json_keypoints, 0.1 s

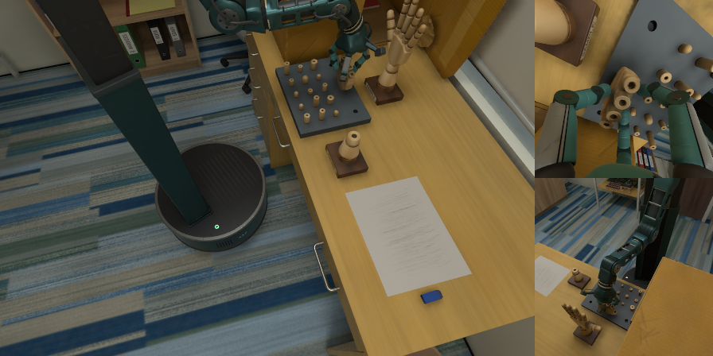R 483 -242 843, -1 1 -100, -93 37 1, 43, tips 0 -30 152, 26 15 152, -26 15 152. Base. Camera -136 -719 1512, 26 41 -87, 81 -59 -3
{"arm": {"points": [484.4, -242.4, 963.0, 512.4, -253.3, 842.6, 453.9, -229.7, 843.4], "thumb": [0.0, -30.2, 151.9], "index": [25.7, 14.9, 152.0], "middle": [-25.7, 14.8, 152.4]}, "base": [0.0, 0.0, 0.000]}

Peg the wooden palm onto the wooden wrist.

{"arm": {"points": [483.6, -242.3, 957.4, 508.5, -252.1, 837.2, 456.9, -231.4, 837.7], "thumb": [0.0, -27.1, 151.9], "index": [22.1, 13.1, 152.1], "middle": [-21.7, 12.8, 152.4]}, "base": [0.2, 0.0, 0.001]}
